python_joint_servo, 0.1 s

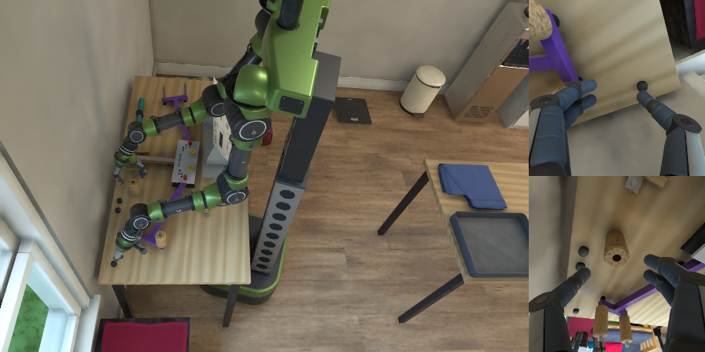R joints -31 26 51 24 -42 161, 546 125 916, -16 13 -98, -74 -67 3, 71, tips 0 -45 146, 12 44 147, -12 44 147. L joints 30 -4 87 -21 -50 -128, 440 436 892, 15 -11 -98, 36 93 -5, 53, tips 0 36 145, 12 -34 146, -12 -35 146. Torso joints 831. Base. Camera -8 1052 2446, 0 -59 -81, -97 -20 15
right.servo_j([-0.539, 0.450, 0.890, 0.417, -0.740, 2.804])
right.gripper.move(0.071)
right.move_thumb(0.000, -0.045, 0.146)
right.move_index(0.012, 0.044, 0.147)
right.move_middle(-0.012, 0.044, 0.147)
left.servo_j([0.524, -0.071, 1.516, -0.370, -0.864, -2.233])
left.gripper.move(0.053)
left.move_thumb(0.000, 0.036, 0.145)
left.move_index(0.012, -0.034, 0.146)
left.move_middle(-0.012, -0.035, 0.146)
torso.move(0.831)
base.move(0.000, 0.000, 0.000)

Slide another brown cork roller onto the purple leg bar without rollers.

right.servo_j([-0.535, 0.489, 0.754, 0.469, -0.655, 2.734])
right.gripper.move(0.061)
right.move_thumb(0.000, -0.040, 0.146)
right.move_index(0.012, 0.039, 0.147)
right.move_middle(-0.012, 0.039, 0.147)
left.servo_j([0.524, -0.070, 1.515, -0.370, -0.864, -2.232])
left.gripper.move(0.054)
left.move_index(0.012, -0.035, 0.146)
